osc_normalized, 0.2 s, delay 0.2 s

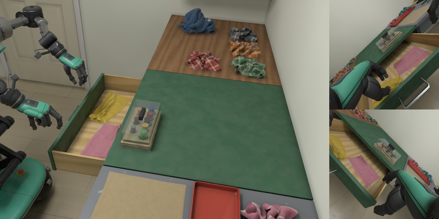R 505 -106 908, 8 3 -100, 96 26 9, 75, tips 15 2 125, 24 91 126, 7 91 125, -10 40 66, -21 39 59. L 496 207 910, 18 -3 -98, -96 20 -18, 23, tips 15 -28 124, 24 -66 125, 7 -66 125, -10 -40 66, -21 -39 60. Base. Camera 1052 -863 1643, -11 79 -60, 98 17 5

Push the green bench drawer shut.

[0.000, 0.000, 0.000, 0.000, 0.000, 0.000, -0.55, 0.000, 0.000, 0.000, 0.000, 0.000, 0.000, 0.000, 0.000, 0.000, 0.000, 0.000, 0.000, 0.000, 0.000, 0.000, 0.000, -0.001, -0.002, 0.000, 0.000, 0.000, 0.52, 0.000, 0.000, 0.000, 0.000, 0.000, 0.000, 0.000, 0.000, 0.000, 0.000, 0.000, 0.000, 0.000, 0.000, 0.000, -0.011, -0.002, 0.001]
